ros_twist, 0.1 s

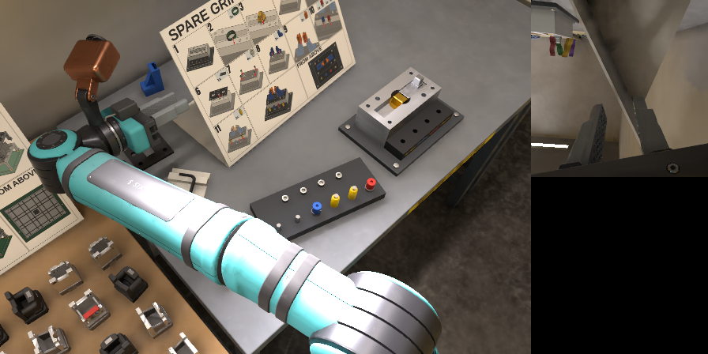R 905 -183 159, -21 -97 -12, 94 -16 -31, 30. Camera 428 200 823, 32 -44 -84, -81 -59 0

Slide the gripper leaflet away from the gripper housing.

twist: {linear: {x: -0.006, y: -0.012, z: -0.002}, angular: {x: 0.06, y: 0.41, z: 0.00}}
gripper: {position: 0.030}
